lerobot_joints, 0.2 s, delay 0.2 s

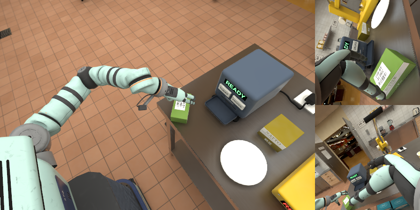R joints 18 82 62 135 119 -78 133, 381 -260 323, 39 90 -20, 92 -39 0, 81, tips 13 -10 103, 18 89 104, 3 90 105. L joints 80 55 -39 108 -148 88 162, 613 122 75, 37 15 -92, -64 76 -14, 81, tips 13 10 103, 17 -89 104, 3 -81 106. Torso joints 142. Camera 389 -148 647, 21 46 -86, 83 -54 -8
{"right_j1.pos": 17.9, "right_j2.pos": 81.9, "right_j3.pos": 61.9, "right_j4.pos": 134.8, "right_j5.pos": 119.4, "right_j6.pos": -78.1, "right_j7.pos": 132.6, "right_grip.pos": 100, "right_thumb_x.pos": 12.6, "right_thumb_y.pos": -10.3, "right_thumb_z.pos": 103.3, "right_index_x.pos": 17.8, "right_index_y.pos": 89.0, "right_index_z.pos": 104.3, "right_middle_x.pos": 3.4, "right_middle_y.pos": 89.6, "right_middle_z.pos": 105.3, "left_j1.pos": 80.0, "left_j2.pos": 55.5, "left_j3.pos": -38.8, "left_j4.pos": 107.9, "left_j5.pos": -148.2, "left_j6.pos": 87.9, "left_j7.pos": 162.3, "left_grip.pos": 100, "left_thumb_x.pos": 12.6, "left_thumb_y.pos": 10.4, "left_thumb_z.pos": 103.3, "left_index_x.pos": 17.4, "left_index_y.pos": -88.8, "left_index_z.pos": 104.3, "left_middle_x.pos": 3.1, "left_middle_y.pos": -81.0, "left_middle_z.pos": 106.2, "t1.pos": 141.7}

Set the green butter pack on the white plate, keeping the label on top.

{"right_j1.pos": 17.9, "right_j2.pos": 82.0, "right_j3.pos": 61.9, "right_j4.pos": 134.8, "right_j5.pos": 119.4, "right_j6.pos": -78.1, "right_j7.pos": 132.7, "right_grip.pos": 100, "right_thumb_x.pos": 12.6, "right_thumb_y.pos": -10.3, "right_thumb_z.pos": 103.3, "right_index_x.pos": 17.8, "right_index_y.pos": 89.0, "right_index_z.pos": 104.3, "right_middle_x.pos": 3.4, "right_middle_y.pos": 89.6, "right_middle_z.pos": 105.3, "left_j1.pos": 79.0, "left_j2.pos": 55.2, "left_j3.pos": -38.9, "left_j4.pos": 108.4, "left_j5.pos": -148.9, "left_j6.pos": 87.3, "left_j7.pos": 162.8, "left_grip.pos": 100, "left_thumb_x.pos": 12.6, "left_thumb_y.pos": 10.0, "left_thumb_z.pos": 103.3, "left_index_x.pos": 17.5, "left_index_y.pos": -86.0, "left_index_z.pos": 105.3, "left_middle_x.pos": 3.5, "left_middle_y.pos": -88.9, "left_middle_z.pos": 104.9, "t1.pos": 141.7}
